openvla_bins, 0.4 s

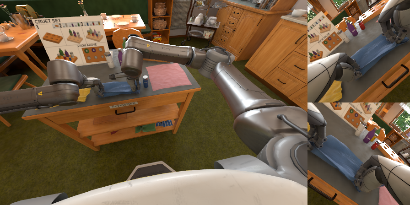R -116 -75 598, 2 69 73, -24 -70 67, 0, tips 18 49 131, 25 62 134, 9 55 137, -11 53 131. L -292 -33 564, 0 69 72, 11 72 -69, 0, tips 21 -63 130, 25 -76 135, 6 -71 133, -11 -73 131. Base. Camera 1255, 0 -62 -79

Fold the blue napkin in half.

129 135 126 127 128 128 0 128 128 128 128 128 128 128 128 128 128 128 128 129 134 126 127 128 128 0 128 128 128 128 128 128 128 128 128 128 128 128 128 128 128
